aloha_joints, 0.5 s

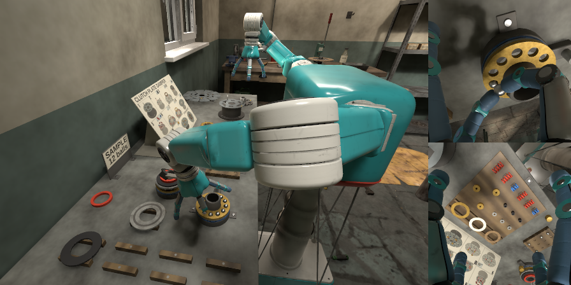R joints 91 87 -45 130 128 -106 -18, 280 -292 1152, 0 0 -100, 0 100 0, 126, tips 0 -72 123, 71 0 123, 0 71 123, -71 0 123. L joints 97 72 -108 106 -63 68 -21, 401 304 916, -24 -12 -96, 48 -88 -1, 8, tips 0 11 110, 79 0 120, 0 -10 110, -86 0 117. Torso joints 430. Camera 318 713 1366, 11 -85 -51, -99 -13 1
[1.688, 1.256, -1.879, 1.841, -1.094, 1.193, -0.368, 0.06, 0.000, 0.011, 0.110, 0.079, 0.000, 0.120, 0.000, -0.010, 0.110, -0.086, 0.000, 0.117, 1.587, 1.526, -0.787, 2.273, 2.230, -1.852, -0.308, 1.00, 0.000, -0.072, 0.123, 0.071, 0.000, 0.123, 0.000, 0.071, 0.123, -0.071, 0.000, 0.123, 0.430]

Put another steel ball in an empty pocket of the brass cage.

[1.650, 1.251, -1.885, 1.840, -1.109, 1.174, -0.404, 0.00, 0.000, 0.009, 0.108, 0.079, 0.000, 0.120, 0.000, -0.006, 0.108, -0.086, 0.000, 0.117, 1.587, 1.526, -0.787, 2.273, 2.230, -1.853, -0.308, 1.00, 0.000, -0.072, 0.123, 0.071, 0.000, 0.123, 0.000, 0.071, 0.123, -0.071, 0.000, 0.123, 0.430]
